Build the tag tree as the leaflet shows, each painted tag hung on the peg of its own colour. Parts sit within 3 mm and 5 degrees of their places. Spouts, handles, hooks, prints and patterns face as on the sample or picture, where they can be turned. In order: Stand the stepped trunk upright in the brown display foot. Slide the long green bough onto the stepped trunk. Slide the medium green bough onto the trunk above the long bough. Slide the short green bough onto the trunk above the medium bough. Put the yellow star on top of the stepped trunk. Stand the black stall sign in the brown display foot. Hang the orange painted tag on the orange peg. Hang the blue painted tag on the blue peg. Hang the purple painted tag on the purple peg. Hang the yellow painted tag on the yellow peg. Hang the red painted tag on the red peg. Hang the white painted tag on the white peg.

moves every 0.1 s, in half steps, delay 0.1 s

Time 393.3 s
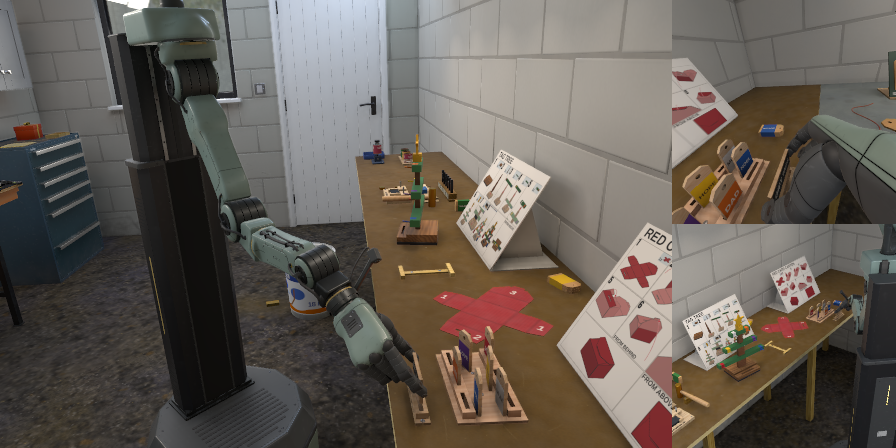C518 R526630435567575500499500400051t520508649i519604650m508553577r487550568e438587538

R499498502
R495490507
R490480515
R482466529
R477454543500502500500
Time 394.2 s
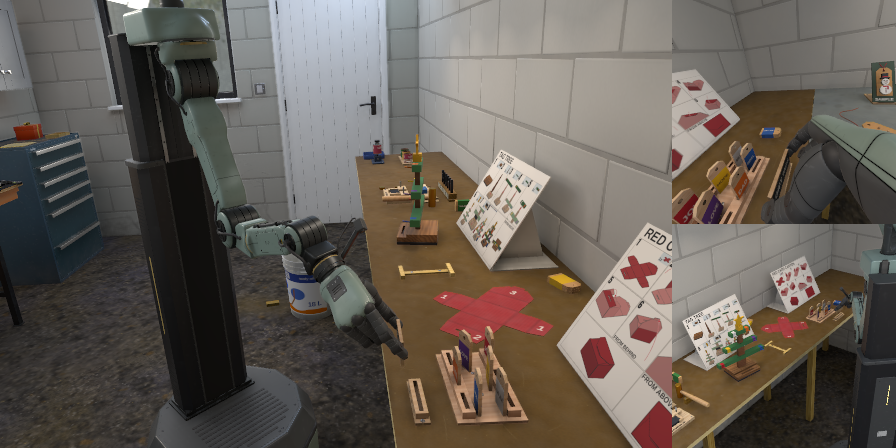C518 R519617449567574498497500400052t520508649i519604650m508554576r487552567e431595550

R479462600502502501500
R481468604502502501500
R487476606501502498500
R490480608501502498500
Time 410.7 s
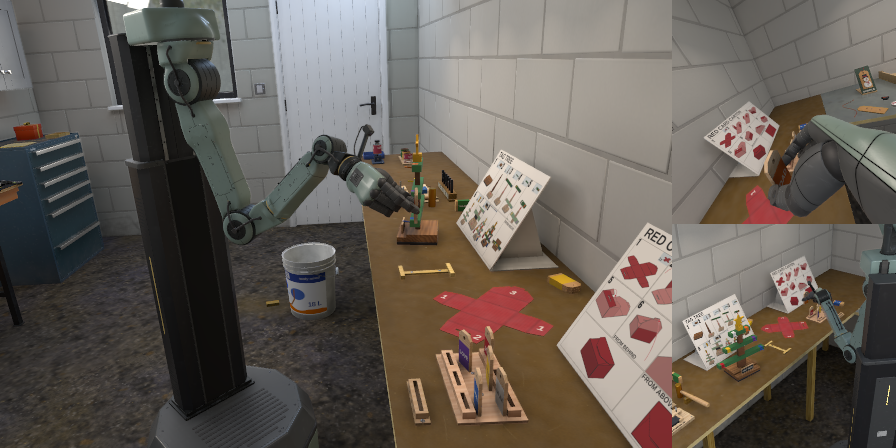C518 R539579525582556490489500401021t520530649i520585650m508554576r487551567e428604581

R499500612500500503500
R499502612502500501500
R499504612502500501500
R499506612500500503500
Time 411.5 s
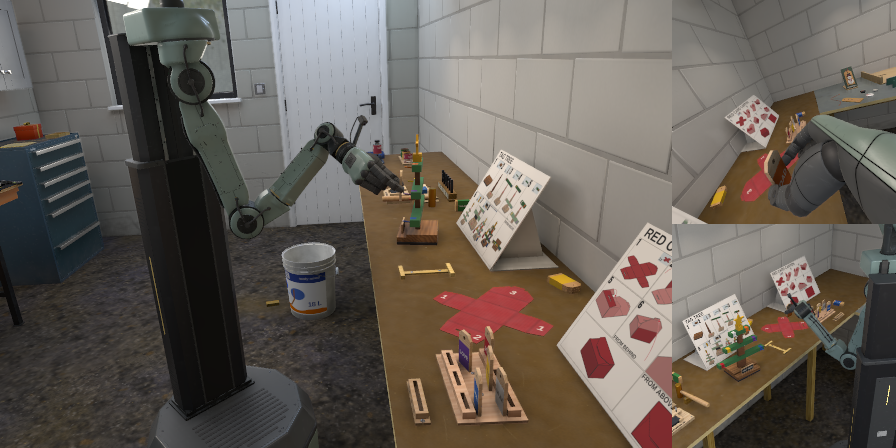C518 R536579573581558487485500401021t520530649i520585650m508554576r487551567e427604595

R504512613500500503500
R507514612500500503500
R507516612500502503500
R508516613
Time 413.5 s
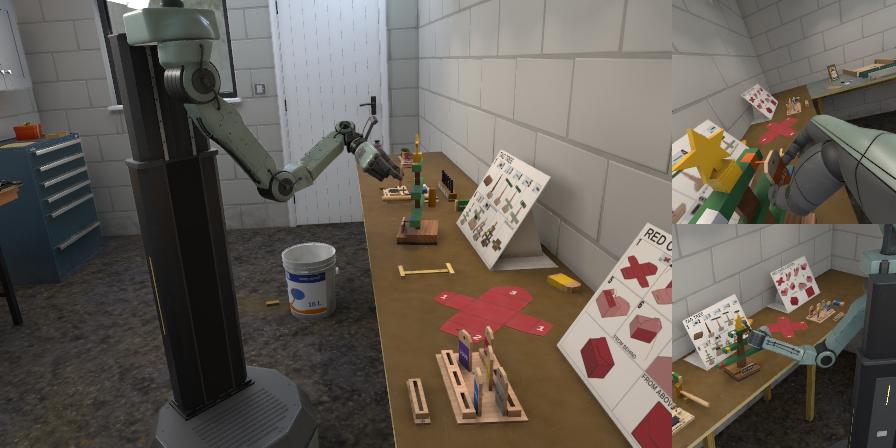C518 R546589643578560482478499402021t520530649i520585650m508554576r487551567e447588629

R515502496500500497500
R515502496
R515502496500500497500
R517502497
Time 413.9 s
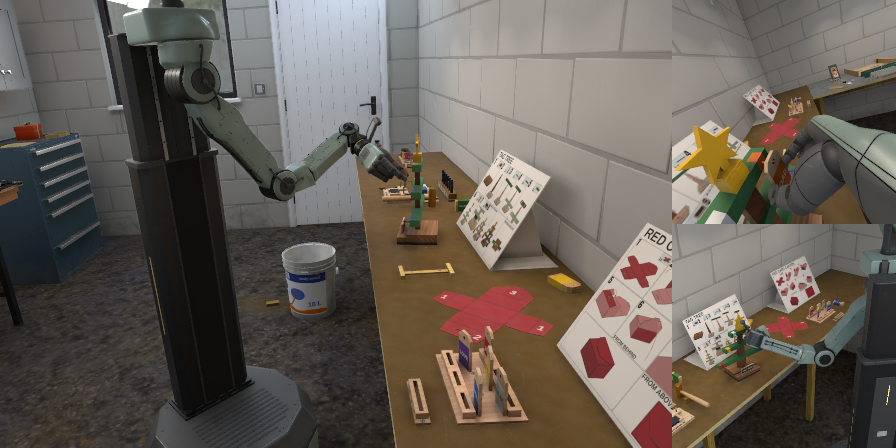C518 R550590642579559481478499403021t520530649i520585650m508554576r487551567e448587629

R514502498
R511500498
hold
R501500498
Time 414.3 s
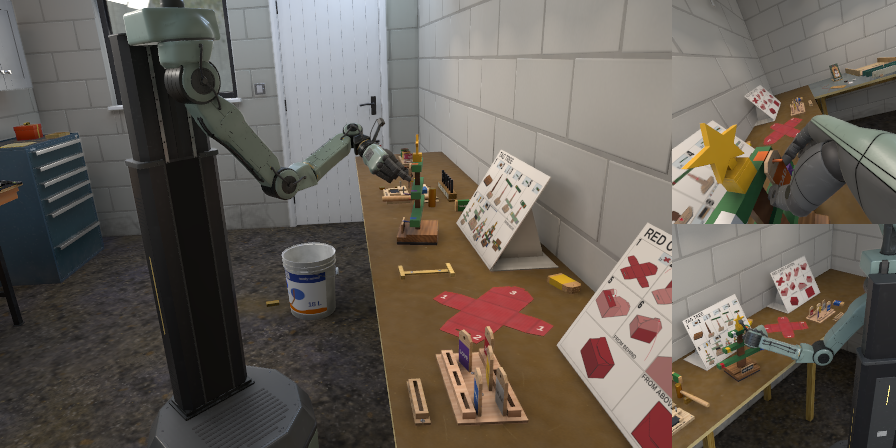C518 R553590642579558481478499403021t520530649i520585650m508554576r487551567e450586629

hold
hold
R500502500
Rt502509498i501491498
R500502500t500503499i500497499
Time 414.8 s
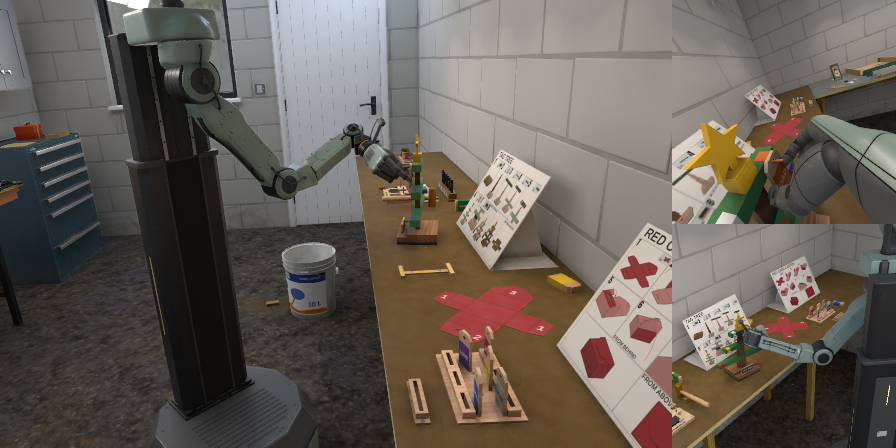C518 R553590642579558481478499403021t520530649i520585650m508554576r487551567e450586629

Rt500499500i500501500
hold
Rt500499500i500501500
Rt500499500i500501500
Rt500497500i500503500
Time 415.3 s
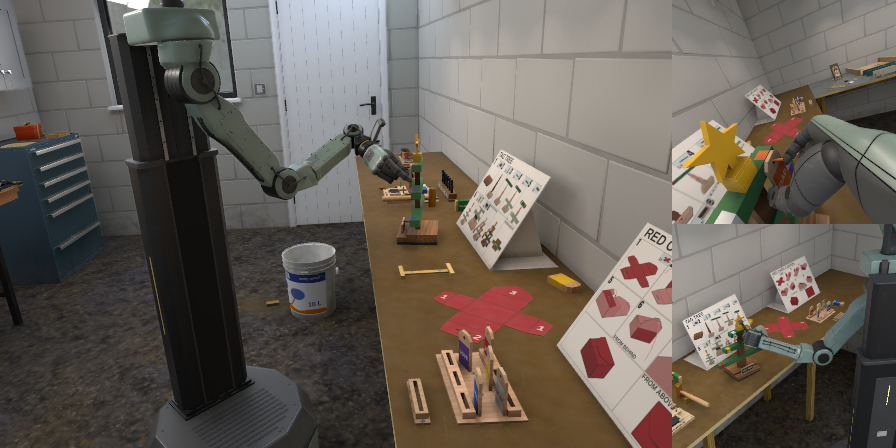C518 R553591642579558481478499403024t520528649i520587650m508554576r487551567e450586629

Rt500493500i500506500m500499504r500499504
Rt500494500i500504500m500499507r500497507
Rm500500507r500497508
R498498499m500500507r500499507
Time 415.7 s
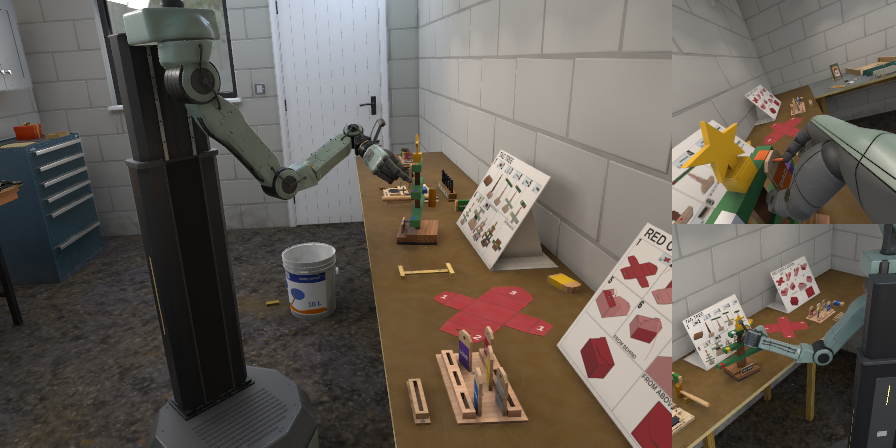C518 R553591642579558481478499403031t520522649i520592650m508553581r487549572e450586629

R494494501m500500506r500500505
R488488504m500499505r500500504
R477480506
R468478507m500500502
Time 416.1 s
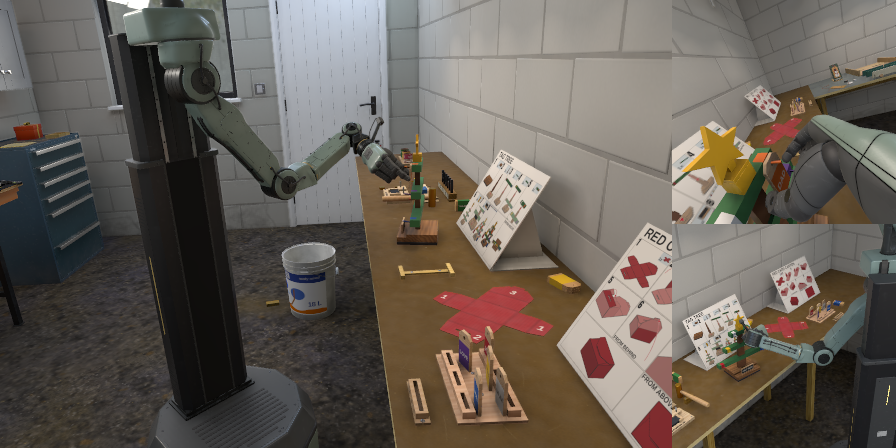C518 R551589642579558481478499402032t520521649i520592650m508553588r487548579e449587629

R474482506
R482488505
R492494501
hold
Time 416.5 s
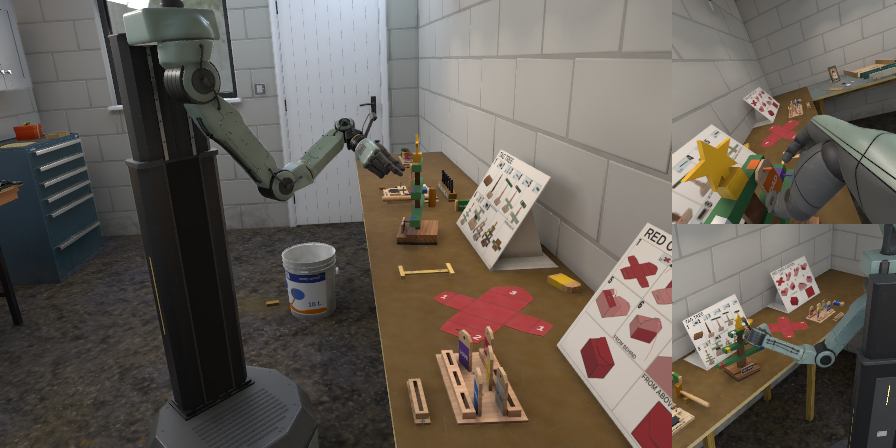C518 R546585644579558481478499402032t520521649i520592650m508553589r487548579e447588630

hold
R500504500
R500518500e500518500
R500534500e500536500
R500540500e500544500
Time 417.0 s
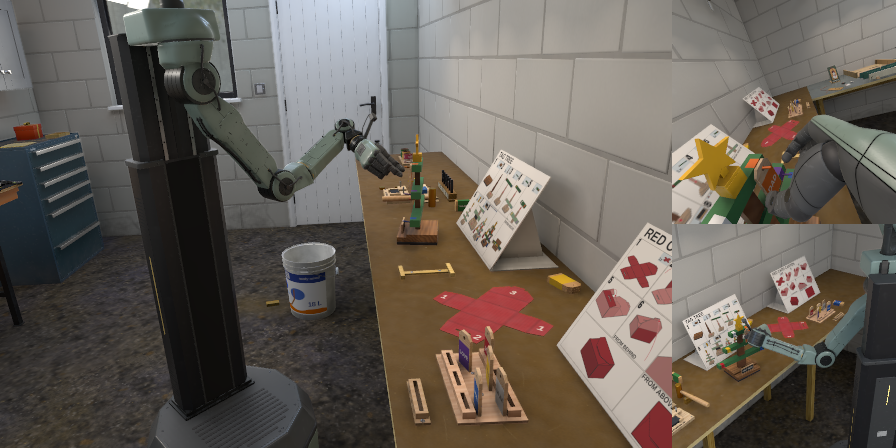C518 R546587644579558481478499403032t520521649i520592650m508553589r487548579e447589630

R500536500e500540500
R500526500e500528500
hold
hold
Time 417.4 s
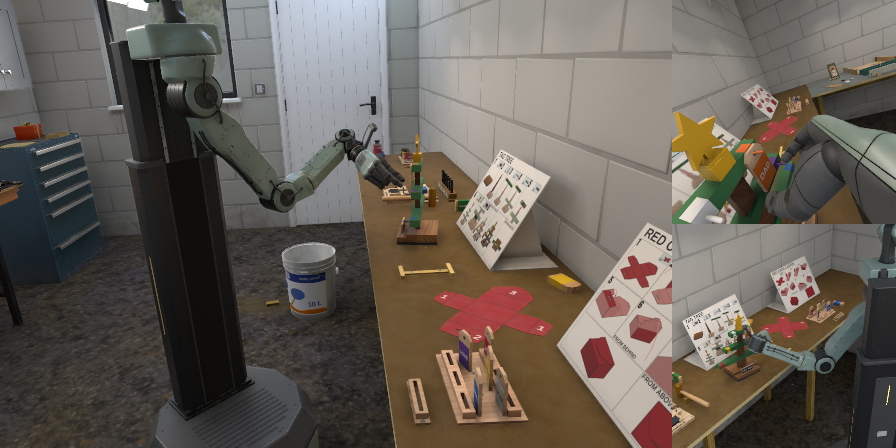C518 R546595644579558481478499402032t520521649i520592650m508553589r487548579e447597630

hold
hold
hold
R494498491t500502500i500498500
R485496480t500503500i500497500
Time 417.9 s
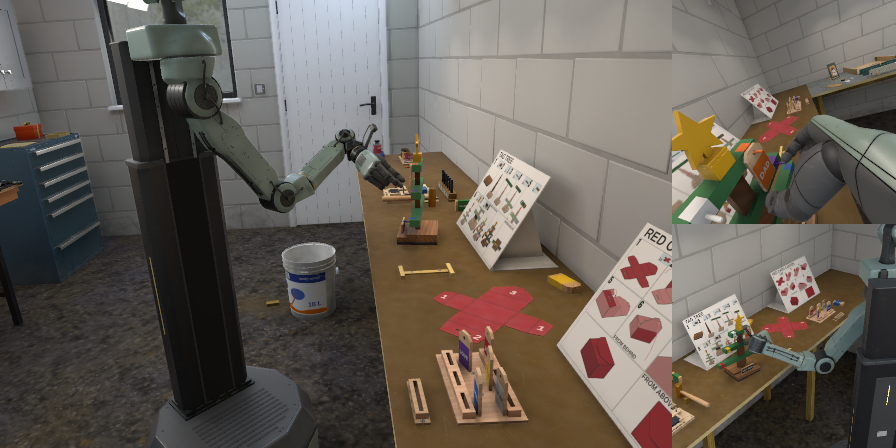C518 R546595644579558481478499402032t520521649i520592650m508553589r487548579e447597630

R472494463500498500500t500507499i500493499m500500497r500501498
R461492444t499500500i500499500m499500500r500501500
R455494422500498500500t500499500r500500501
R454498409
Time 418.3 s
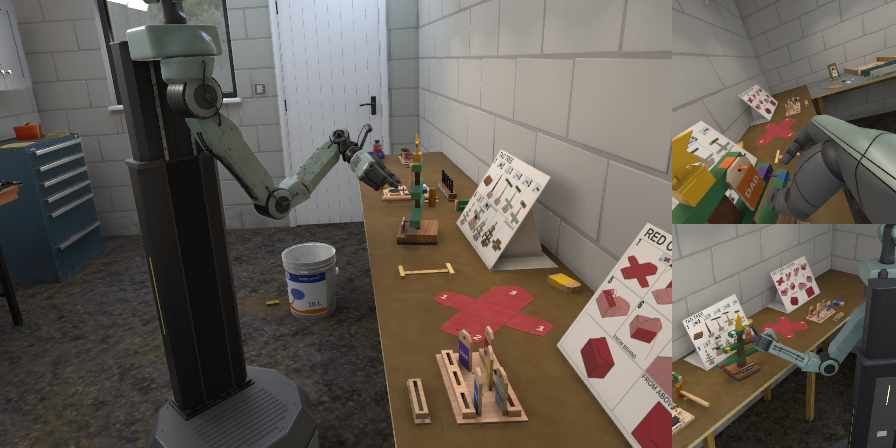C518 R540594636579558482479499402025t520526648i520587650m508553588r487549578e442602624

R457502401500498503500m500500501
R461504399
R463506396
R469508395500500500500
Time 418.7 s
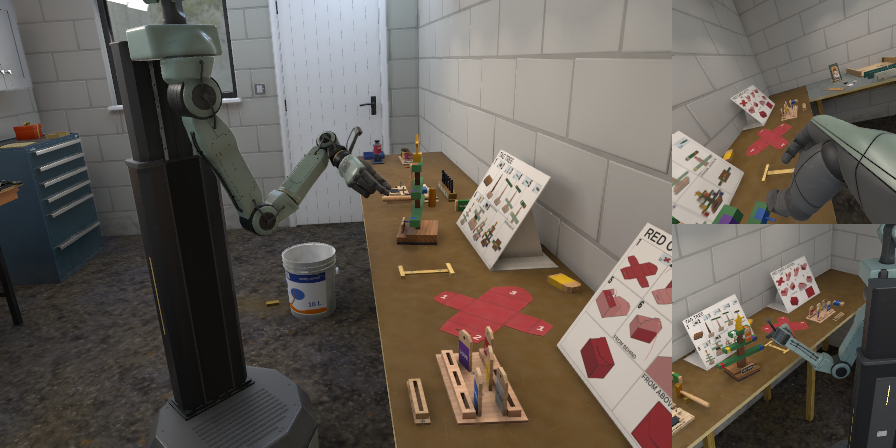C518 R531594615579559485481499402029t520523648i520589650m508553590r487548580e432610610

R472508394
R474510394499500502500
R477512393
R480514393500500500500
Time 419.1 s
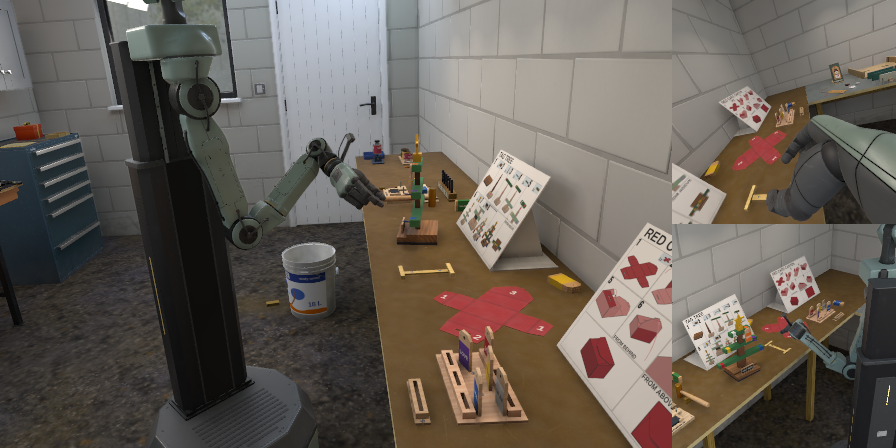C518 R525596591579560486482500402029t520523648i520589650m508553590r487548580e421615598

R480516393500498500500
R483516392
R486516395
R489516397497500500500
